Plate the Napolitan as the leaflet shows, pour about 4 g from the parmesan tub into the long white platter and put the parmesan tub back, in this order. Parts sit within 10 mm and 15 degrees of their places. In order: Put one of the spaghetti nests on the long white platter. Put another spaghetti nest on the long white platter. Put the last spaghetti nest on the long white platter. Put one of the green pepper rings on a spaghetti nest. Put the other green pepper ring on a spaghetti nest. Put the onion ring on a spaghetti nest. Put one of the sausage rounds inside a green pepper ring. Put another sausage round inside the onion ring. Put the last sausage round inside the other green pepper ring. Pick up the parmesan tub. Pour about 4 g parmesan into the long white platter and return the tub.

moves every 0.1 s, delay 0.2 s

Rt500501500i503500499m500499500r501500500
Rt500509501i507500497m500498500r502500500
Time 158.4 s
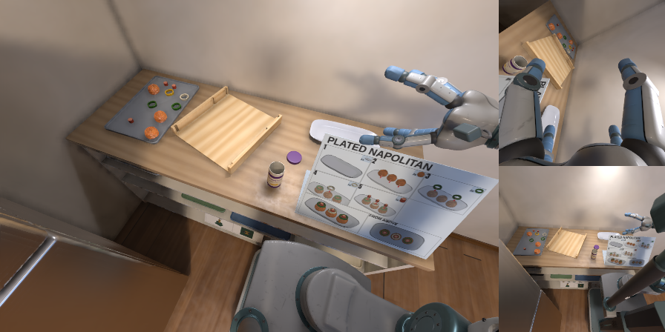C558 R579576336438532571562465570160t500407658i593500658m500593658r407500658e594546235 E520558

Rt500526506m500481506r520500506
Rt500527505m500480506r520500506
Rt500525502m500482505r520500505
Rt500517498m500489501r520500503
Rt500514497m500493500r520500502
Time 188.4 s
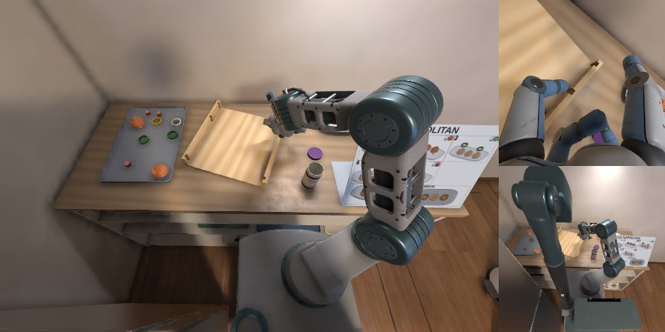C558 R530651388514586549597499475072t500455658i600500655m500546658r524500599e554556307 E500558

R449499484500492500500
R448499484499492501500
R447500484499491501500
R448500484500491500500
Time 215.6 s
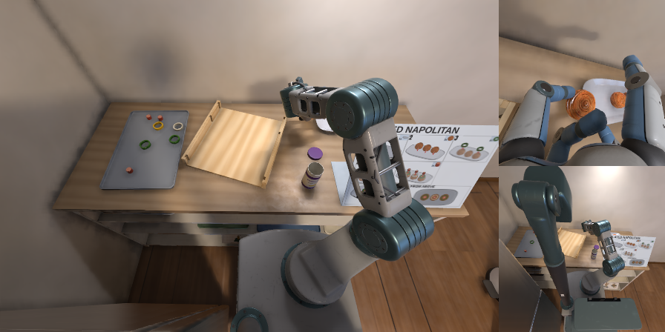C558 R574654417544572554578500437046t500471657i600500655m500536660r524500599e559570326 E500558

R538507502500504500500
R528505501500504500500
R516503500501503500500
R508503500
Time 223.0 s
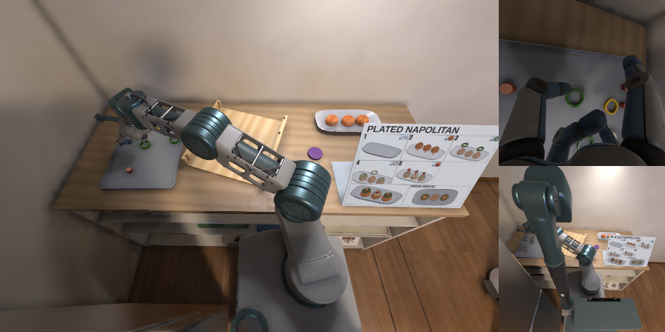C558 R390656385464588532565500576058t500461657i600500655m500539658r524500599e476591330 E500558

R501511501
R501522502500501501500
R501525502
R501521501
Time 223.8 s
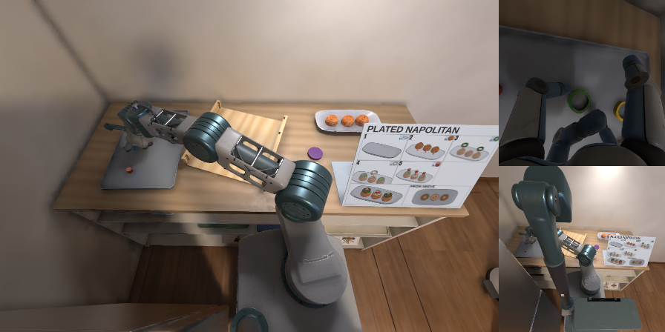C558 R390668386463587532566500575058t500461657i600500655m500539658r524500599e476597331 E500558

hold
hold
Rt500512501m500490501
hold
Rt500510500m500489500
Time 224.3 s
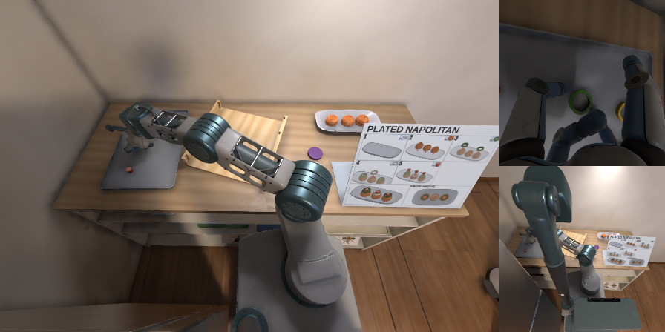C558 R390668386463587532566500575055t500463657i600500655m500537658r524500599e476597331 E500558

hold
Rt500504499m500491498
Rt500506498m500488496
Rt500508497m500485494
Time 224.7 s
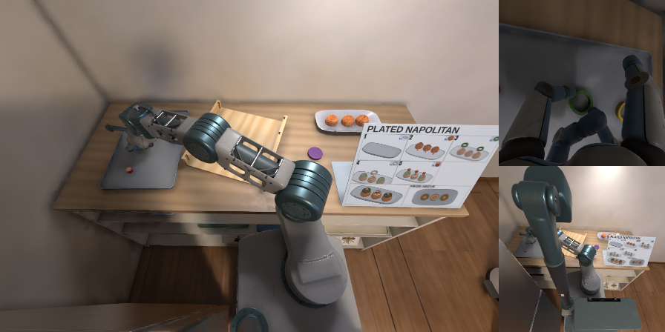C558 R390668386463587532566500575040t500472658i600500655m500530659r524500599e476597331 E500558

Rt500510496m500483493
Rt500511496m500483493
Rt500512495m500482492
hold
hold
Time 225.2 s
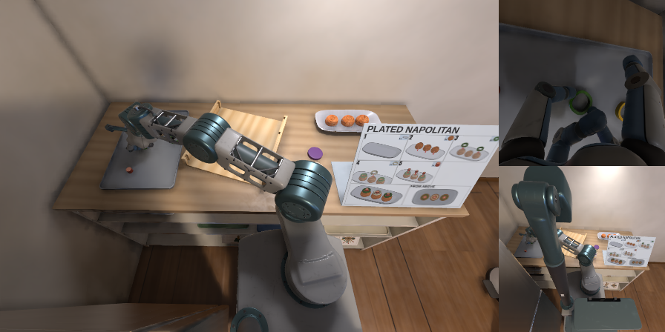C558 R390668386463587532566500575036t500473657i600500655m500528658r524500599e476597331 E500558

R510489501500505500500
R521479502500509500500
R535476502501512500500e524479493
R545481503500514500500e530479494
R550484504500515499500e534478492
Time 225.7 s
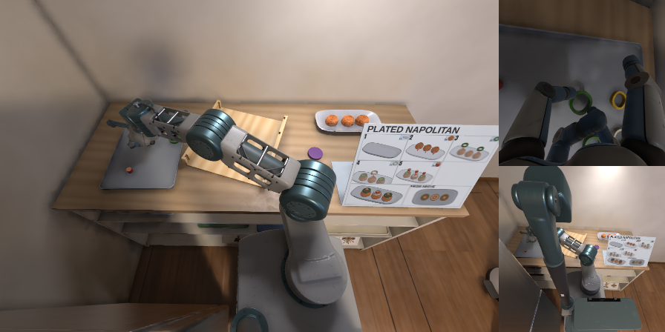C558 R398661386467587536574500567035t500473657i600500655m500528658r524500599e482590329 E500558

R552485505500514499500
R552488505500514499500
R552489506500514499500
R552491505500514499500
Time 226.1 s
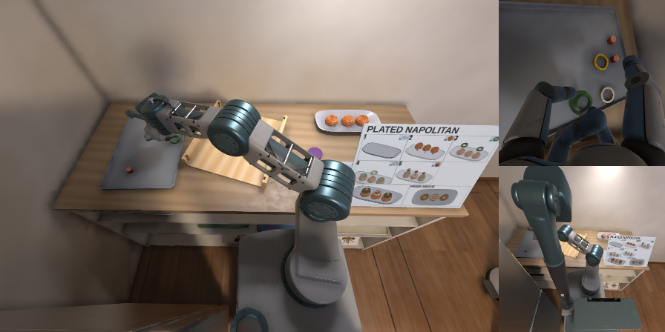C558 R421655389475587543586500550035t500473657i600500655m500528658r524500599e497581326 E500558

R553492505500513499500
R553493506500513500500
R553495507500514500500
R553496507500514499500e526492494
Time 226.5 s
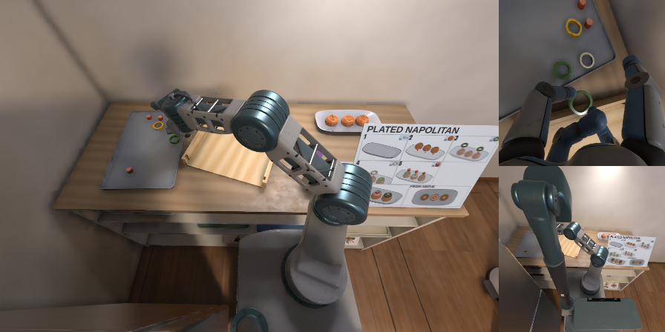C558 R444652391484586548595500532035t500473657i600500655m500528658r524500599e510573323 E500558

R552497507500513499500
R553498507500513499500
R552500507500513499500
R552501508500513500500
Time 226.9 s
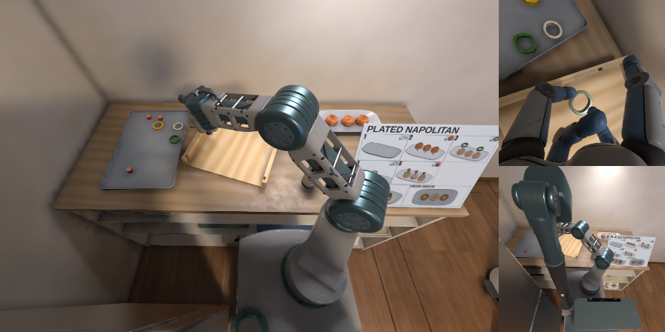C558 R467650394494586550599500513035t500473657i600500655m500528658r524500599e522569321 E500558

R553501508500512500500
R553501508500511500500
R552501507499510499500
R552502508499510499500
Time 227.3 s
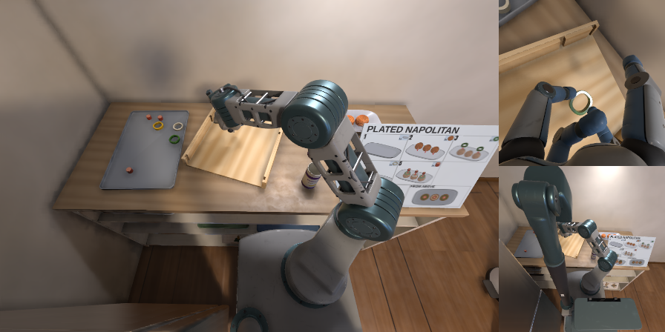C558 R490651397502586551600500495035t500473657i600500655m500528658r524500599e533565319 E500558

R553502508500510500500
R553502508500509500500
R552501508500508500500e523498498
R552502508500508499500e523499496
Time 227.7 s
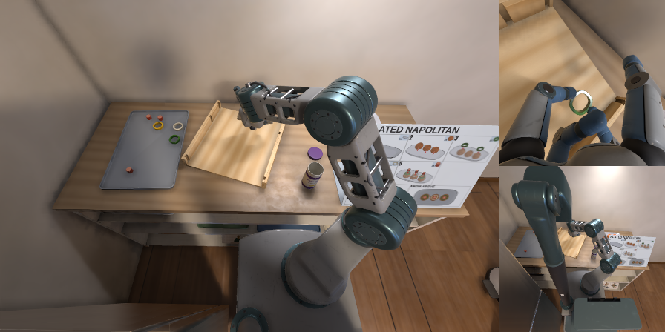C558 R513652401510586550598500480035t500473657i600500655m500528658r524500599e544563318 E500558

R553502507500508499500e522500497
R553502507500507500500
R552501508500506500500
R552501508500505500500
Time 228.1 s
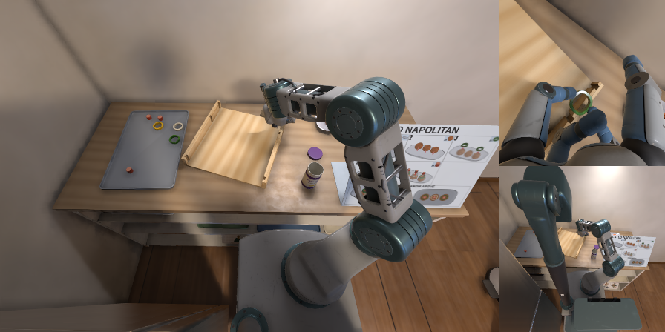C558 R536653404516586548595500469035t500473657i600500655m500528658r524500599e554563317 E500558

R553501507500505500500
R553501507501505500500
R553501508501504500500
R553501508500503500500
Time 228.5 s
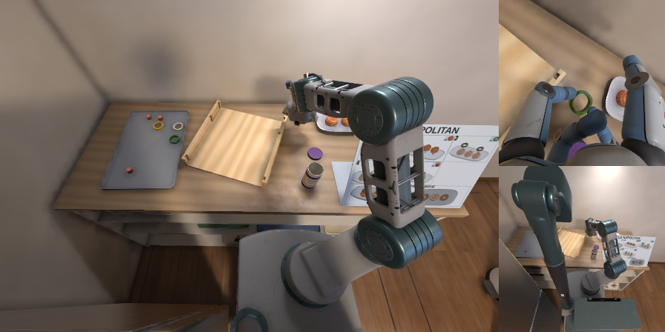C558 R560653407520586547592500462035t500473657i600500655m500528658r524500599e563562317 E500558

R553500507500504500500
R552500507500504500500
R553500507500503500500e524508500
R553501507500503500500e524510501
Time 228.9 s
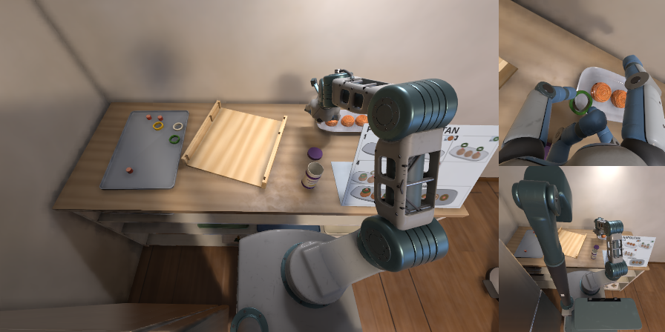C558 R583653411522586546590500457035t500473657i600500655m500528658r524500599e573563318 E500558

R553501507501503500500e523507504
R552501508501503500500e523507504
R552501507501503500500e523509506
R553500506501503500500
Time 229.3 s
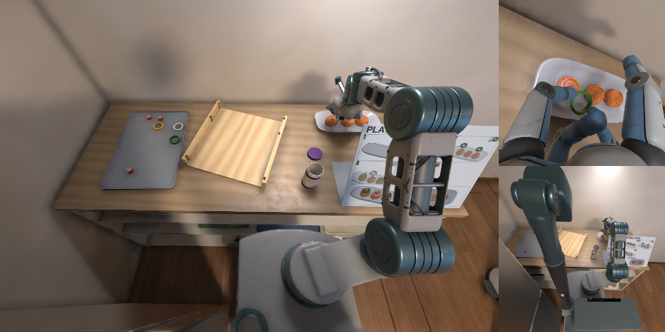C558 R606654414524586545588500453035t500473657i600500655m500528658r524500599e583567320 E500558

R548502507500503500500
R539502506500503500500
R528502504501503500500
R517501502
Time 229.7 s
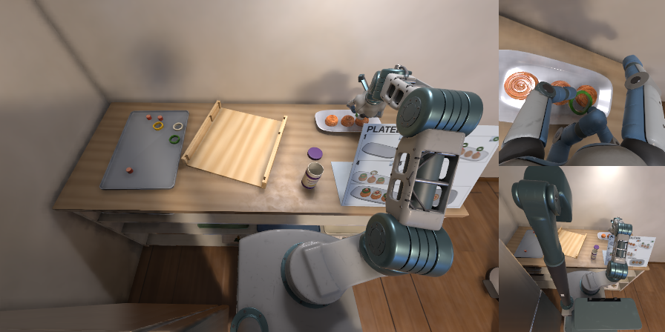C558 R626655416526586544586500449035t500473657i600500655m500528658r524500599e592571323 E500558

R509500501501502500500
hold
R501500500
hold
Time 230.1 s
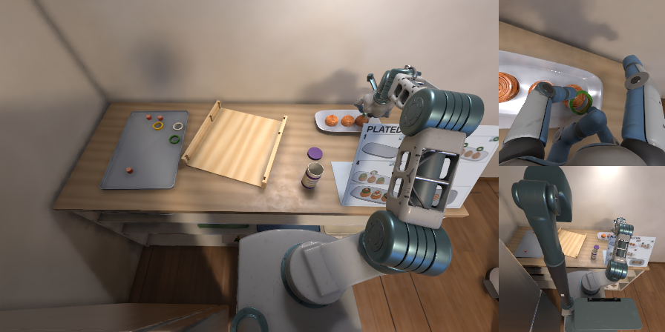C558 R632655417527586544585501447035t500473657i600500655m500528658r524500599e594572324 E500558

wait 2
R499508502499499499500
R499515504
R499515504
R500510501
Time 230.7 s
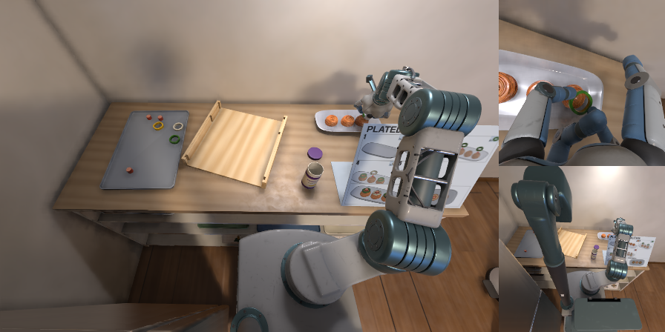C558 R631658418527586543585500447035t500473657i600500655m500528658r524500599e594574326 E500558

R500505500
hold
hold
hold
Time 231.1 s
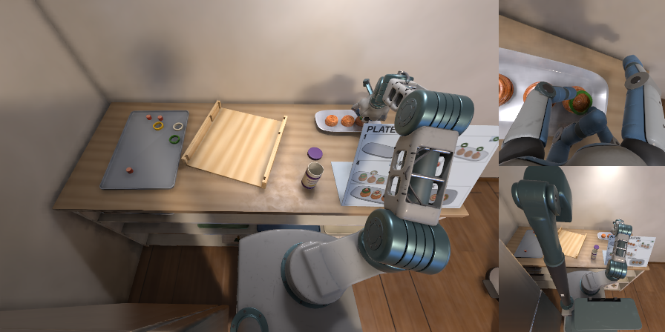C558 R631661418527586543585500447035t500473657i600500655m500528658r524500599e594575327 E500558

Rt500483499m500509499
Rt500486498m500508499
Rt500488497m500507499
Rt500493500m500510500
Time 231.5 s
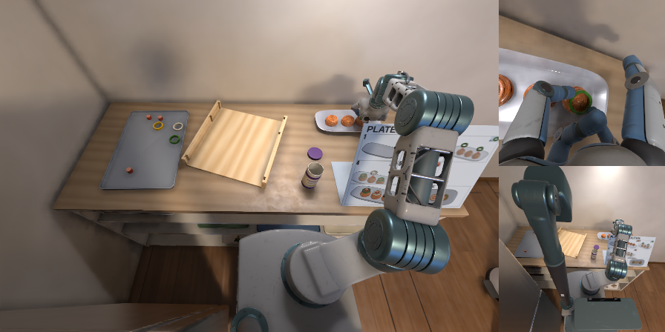C558 R631661418527586544585500447050t500463656i600500655m500531657r524500599e594575327 E500558

Rt500499502m500506501
Rt500501503m500504501
Rt500503502
Rm500499500
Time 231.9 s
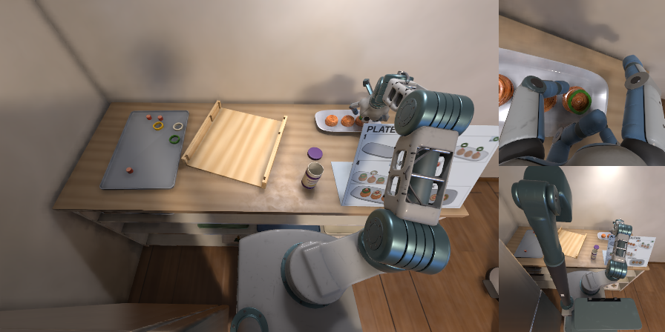C558 R631661418527586544585500447062t500459657i600500655m500540657r524500599e595575327 E500558

Rt500502500m500499500
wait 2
R489490498500496500500
R477482497500491500500
R462484495500488500500e489486484
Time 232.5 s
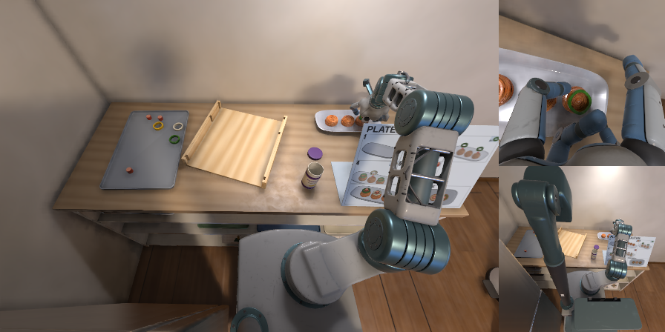C558 R631661418527586544585499448059t500461658i600500655m500539658r524500599e594574326 E500558

R452492494499487500500e486490485
R448496493499488500500
R447497493499488500500
R446499493499488500500
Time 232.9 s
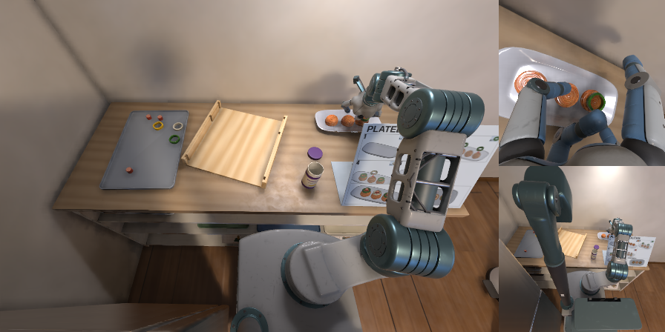C558 R613655416519586548593499464059t500461658i600500655m500539658r524500599e588568320 E500558

R446498493499489501500
R447498493500489501500
R447499493499489500500
R446499493499488500500
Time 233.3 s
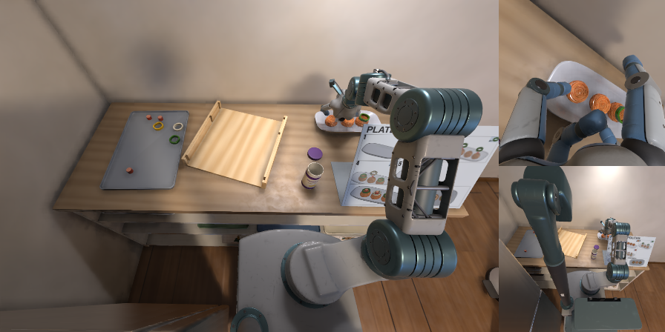C558 R590654413511586550598499480059t500461658i600500655m500539658r524500599e580564317 E500558

R446499494499488500500e483497497
R447500493499489500500e484501496
R447499494500489500500e484500498
R447498493500488501500
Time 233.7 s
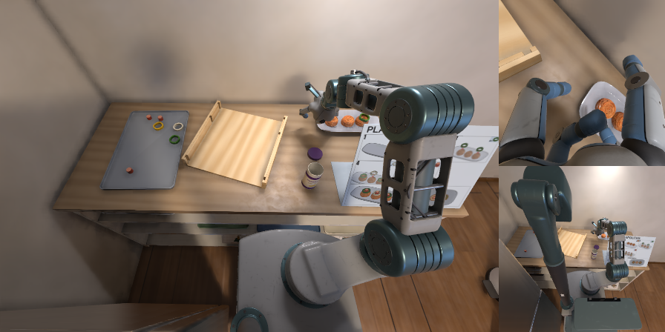C558 R566654410502587550600498498059t500461658i600500655m500539658r524500599e573562315 E500558

R446500493499488501500
R447500494499489500500
R446500494500488500500
R447500493500488500500
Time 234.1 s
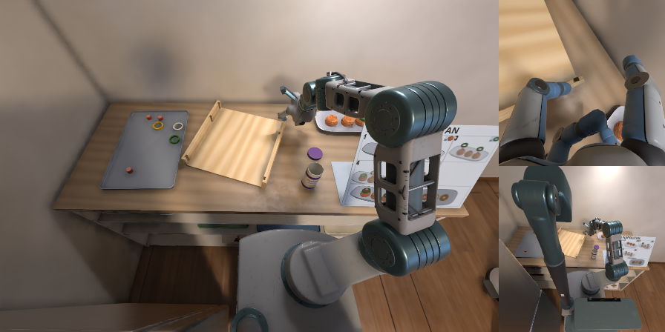C558 R542653407493587549599499515059t500461658i600500655m500539658r524500599e565562316 E500558

R447499493500488500500
R446499493499488500500
R446500494499488500500e480508506
R447500494500488500500
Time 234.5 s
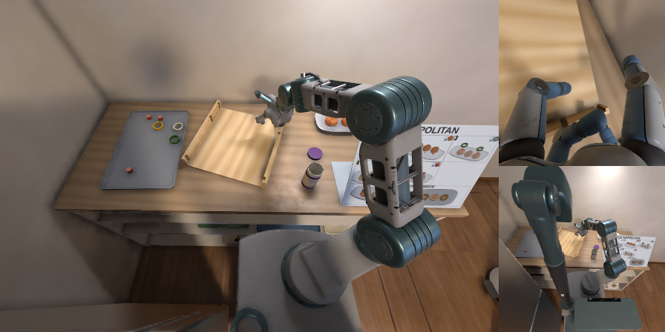C558 R519653404485587547594499533059t500461658i600500655m500539658r524500599e556562318 E500558

R448499493500488501500
R447500494500489501500
R447500494500489500500
R446499493500488500500
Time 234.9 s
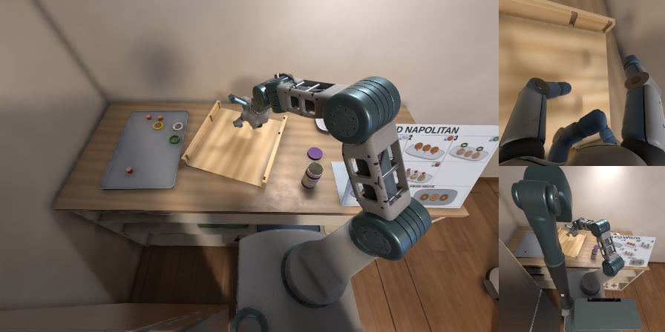C558 R495653401477587543587499549059t500461658i600500655m500539658r524500599e547565321 E500558

R447500493500489500500
R447500494500489501500
R447500494500489501500e473512512
R447499494500488500500e472515511
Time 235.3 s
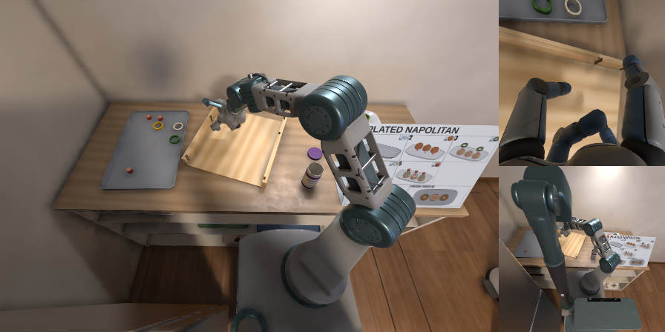C558 R471653398470587538578499563059t500461658i600500655m500539658r524500599e535568326 E500558

R447500493500488500500
R447501494500489501500
R447501494500488501500
R448502494500488500500
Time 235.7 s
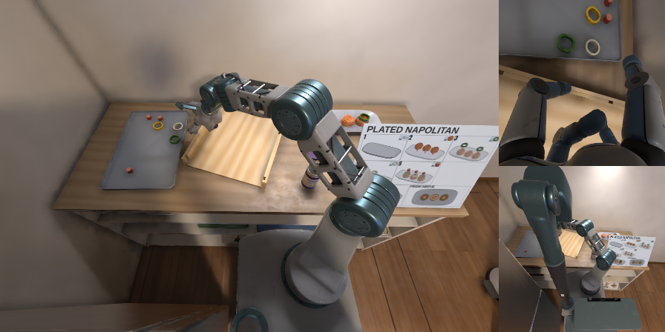C558 R448653395464588532566500576059t500461658i600500655m500539658r524500599e522575331 E500558

R451503494500488500500
R461504495500489501500
R474505497500491501500
R486504499500494501500
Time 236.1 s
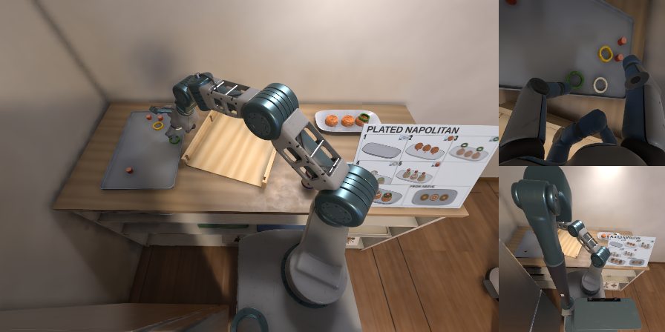C558 R426655393459588524551500586059t500461658i600500655m500539658r524500599e509581336 E500558

R492502499
R497500500500499500500
R499500500
hold
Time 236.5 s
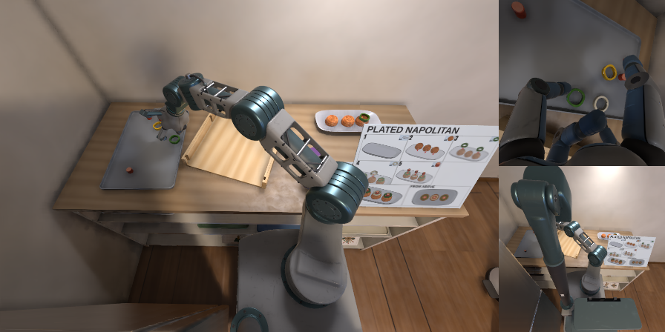C558 R420656392457588521544500590059t500461658i600500655m500539658r524500599e505583338 E500558

hold
hold
R501511501500500501500e502507501
R501522502501500501500e500513502
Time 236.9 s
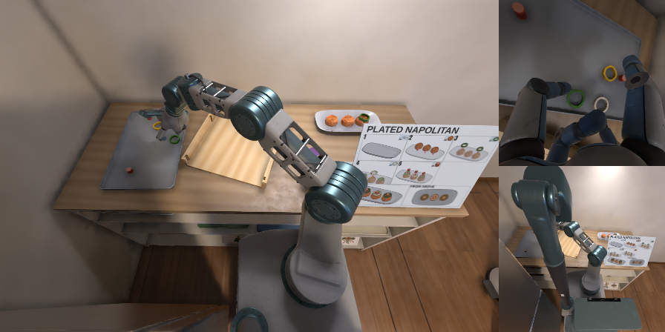C558 R420656392457588521544500590059t500461658i600500655m500539658r524500599e505583338 E500558

R501525503
R500521501
R500517500
R500512500
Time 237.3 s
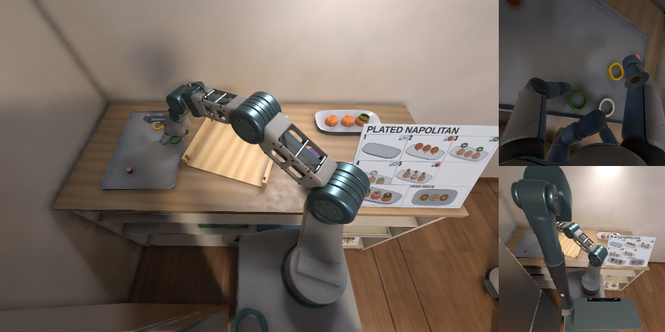C558 R420666393457587522544500590059t500461658i600500655m500539658r524500599e505588339 E500558

hold
R500502500
hold
R500500500
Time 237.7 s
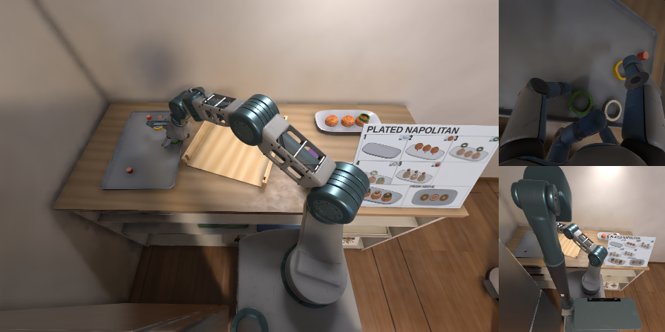C558 R420669393456587522544500590058t500462658i600500655m500539658r524500599e504589339 E500558

Rm500490500
Rt500516499
Rt500517500m500490500
Rt500515499m500491499
Rm500491499
Rm500487498
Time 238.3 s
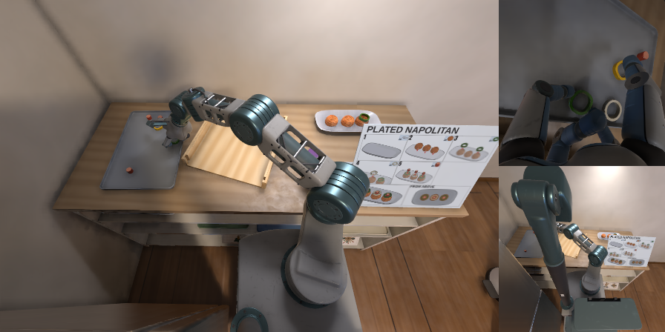C558 R420669393456587522544500590040t500473658i600500655m500532658r524500599e504589339 E500558

Rm500486497
Rm500484495
Rm500482493
Rm500483493
hold
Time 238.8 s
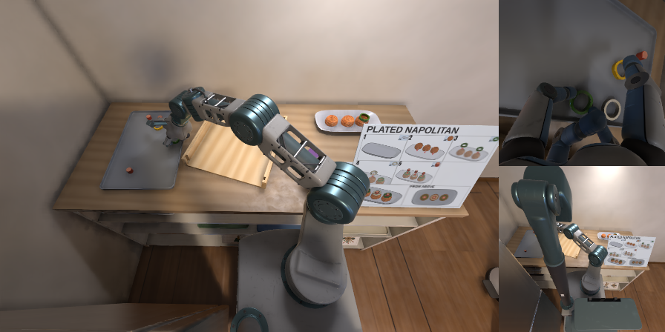C558 R420669393456587522544499590037t500473659i600500655m500529660r524500599e504589339 E500558

hold
R507489501500504500500m500497498
R517476503500509500500m500496497
R530470507500512501500
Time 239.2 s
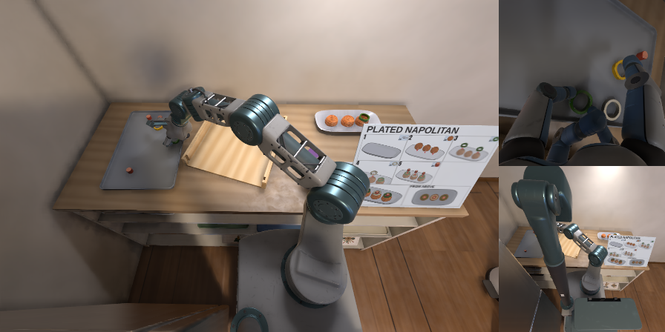C558 R420668393457587522545500589036t500473659i600500655m500528659r524500599e505588338 E500558

R539473510500513500500m500493496
R545477512500513500500m500489495e531482490
R547479511500512500500m500485494
R549482510500513500500
